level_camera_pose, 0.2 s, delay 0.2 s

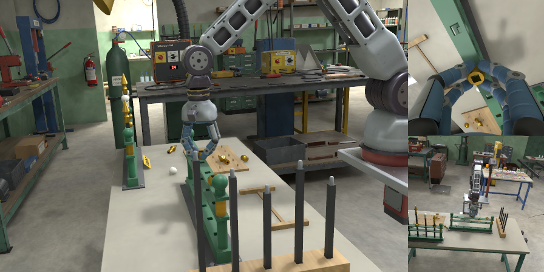R -24 310 960, -1 100 0, -98 -1 19, 4, tips 19 -9 145, 18 11 145, -18 14 146, -18 -13 146. Base. Camera 505, -1 26 96, 100 5 0
R494577490499600500402499519004t500500500i500500500m500500500r500500500 B500500500

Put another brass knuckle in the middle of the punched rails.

R494581490502600501402501519000t499507496i500487495m500485493r500516493
